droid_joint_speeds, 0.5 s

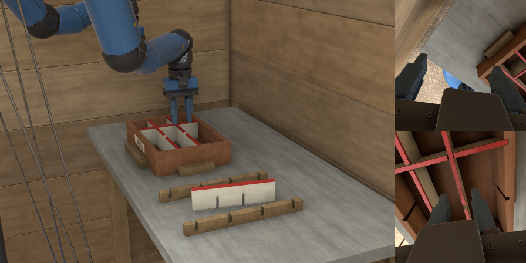R joints -18 19 71 0 -89 -39, 529 -72 101, 1 0 -100, 84 -55 1, 34. L joints -2 29 76 0 -105 2, 604 200 216, 0 0 -100, 0 -100 0, 94. Torso joints 831. Base. Camera -614 -1040 601, 74 59 -34, 62 -79 -2

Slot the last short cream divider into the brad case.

[0.24, -0.35, 0.51, 0.00, -0.17, 0.45, 0.64, 0.00, 0.00, 0.00, 0.00, 0.00, 0.00, 0.00, 0.000, 0.000, 0.000, 0.000]
